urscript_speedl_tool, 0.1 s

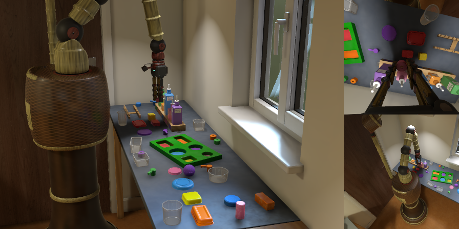R -72 691 2360, 1 100 -2, -48 2 88, 31. Camera 1633, 0 32 95, 100 0 0

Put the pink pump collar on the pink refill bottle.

speedl(in_tool([-0.125, -0.057, 0.044, 0.03, -0.03, -0.75]), a=5)
rq_move(206)
